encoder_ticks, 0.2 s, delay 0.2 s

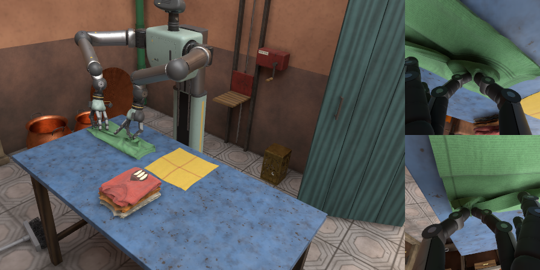R joints 91 42 -113 115 -55 -23 67, 524 -149 842, 32 13 -94, -3 99 13, 0, tips 0 -13 145, 23 77 145, 0 5 147, -23 77 145. L joints 96 25 -114 120 -72 -25 122, 475 111 858, 31 4 -95, -46 88 -11, 0, tips 0 11 145, 23 -89 140, 0 -7 147, -23 -84 143. Torso joints 730. Base. Camera 1437 1307 1716, -70 -53 -48, -63 77 6
3088,2521,761,3352,1423,1783,2809,0,0,-13,145,23,77,145,0,5,147,-23,77,145,3136,2332,746,3409,1230,1769,3434,0,0,11,145,23,-89,140,0,-7,147,-23,-84,143,730,0,0,2048

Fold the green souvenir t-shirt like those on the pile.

3071,2535,753,3372,1456,1737,2792,0,0,-2,140,23,78,146,0,-14,138,-23,77,145,3145,2284,697,3423,1232,1722,3520,0,0,-2,139,23,-89,140,0,13,137,-23,-89,140,729,0,0,2048
